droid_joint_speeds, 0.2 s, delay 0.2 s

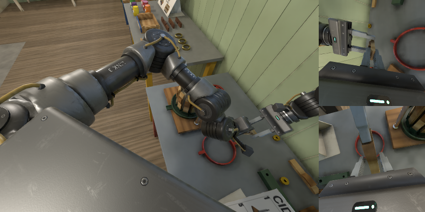R joints 89 33 -109 80 -63 39 8, 509 -196 153, -37 48 -80, 74 67 6, 43. L joints 84 -2 -109 109 -34 -56 36, 473 -158 183, 56 -58 -59, -36 47 -80, 11. Torso joints 739. Base. Camera 114 34 684, 50 27 -82, 47 -88 0

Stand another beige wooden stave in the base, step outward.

[0.19, 0.12, 0.00, 0.00, -0.17, 0.03, 0.11, 0.58, -0.03, 0.01, 0.03, -0.04, -0.43, 0.19, 0.25, 1.00, 0.000, 0.000, 0.000, 0.00]
